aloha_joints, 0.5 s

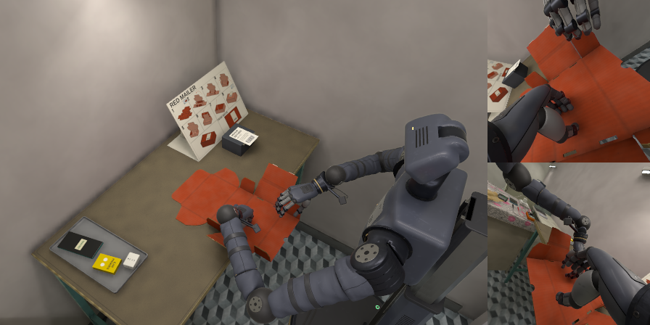R joints 21 39 -52 134 26 -48 20, 391 7 925, 25 38 -89, 55 70 45, 57, tips 15 11 125, 21 83 126, 4 83 125, -12 83 122, -27 85 109. L joints 46 32 -53 86 81 -70 -50, 525 97 837, 0 0 -100, -7 100 0, 29, tips 16 -24 124, 21 -65 124, 4 -70 125, -12 -71 122, -27 -73 109. Torso joints 703. Base. Camera 135 765 2019, 36 -59 -73, -84 -54 2
[0.807, 0.561, -0.927, 1.498, 1.408, -1.228, -0.871, 0.30, 0.016, -0.024, 0.124, 0.021, -0.065, 0.124, 0.004, -0.070, 0.125, -0.012, -0.071, 0.122, -0.027, -0.073, 0.109, 0.364, 0.675, -0.899, 2.345, 0.447, -0.844, 0.357, 0.59, 0.015, 0.011, 0.125, 0.021, 0.083, 0.126, 0.004, 0.083, 0.125, -0.012, 0.083, 0.122, -0.027, 0.085, 0.109, 0.703, 0.000, 0.000, 0.000]

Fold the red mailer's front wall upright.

[0.792, 0.554, -0.930, 1.476, 1.411, -1.212, -0.894, 0.30, 0.015, -0.026, 0.124, 0.021, -0.069, 0.125, 0.004, -0.070, 0.125, -0.012, -0.071, 0.122, -0.027, -0.073, 0.109, -0.152, 0.551, -0.750, 2.228, -0.169, -0.556, 0.522, 0.60, 0.015, 0.011, 0.125, 0.021, 0.083, 0.126, 0.004, 0.083, 0.125, -0.012, 0.083, 0.122, -0.027, 0.085, 0.109, 0.703, 0.000, 0.000, 0.000]
